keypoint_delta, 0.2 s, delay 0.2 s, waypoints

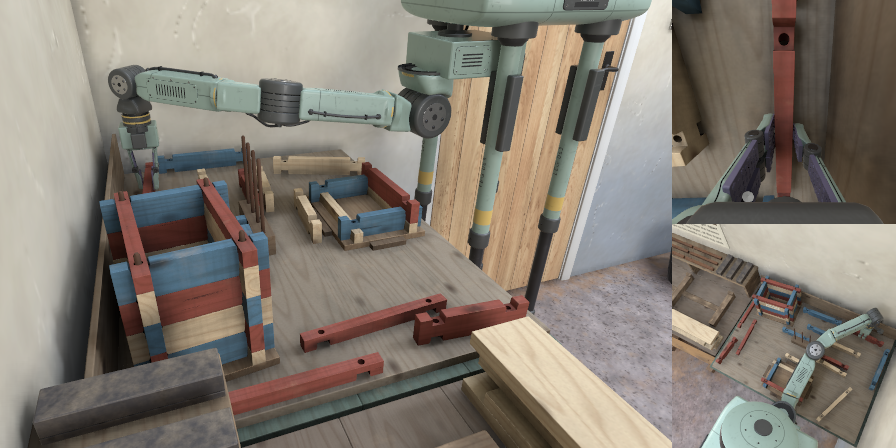R -473 476 1119, 0 100 0, -95 0 -30, 23. Base. Camera 1340, 1 47 88, 100 -1 0

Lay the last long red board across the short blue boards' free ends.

R501453500487499496512499503 B499500500
